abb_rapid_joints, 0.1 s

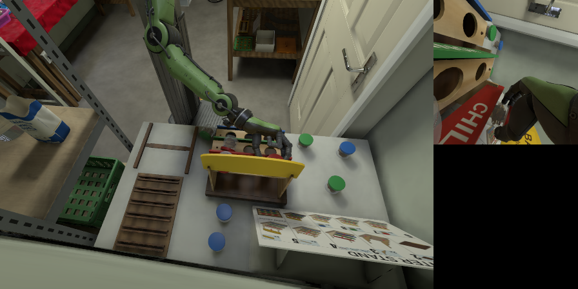R joints 8 42 57 1 -34, 552 -620 179, 47 -82 -34, 87 50 1, 47, tips 15 14 124, 24 76 126, 6 76 125, -11 43 56. Torso joints 861. Base. Camera 511 -930 741, -21 48 -85, 95 32 -6
MoveAbsJ [8.0,42.1,57.1,1.3,-33.9], vmax, fine, tool0;
g_MoveTo 46.6;
Set_thumb [14.7,14.5,124.3];
Set_index [23.9,76.0,125.7];
Set_middle [5.9,76.2,125.4];
Set_ring [-10.8,43.3,55.8];
Set_torso [861.2];
Set_base [0.0,0.0,0.0];

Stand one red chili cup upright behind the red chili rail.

g_MoveTo 50.4;
Set_thumb [14.7,12.5,124.3];
Set_index [23.9,79.0,125.7];
Set_middle [5.9,79.2,125.4];
Set_ring [-10.8,43.4,55.8];
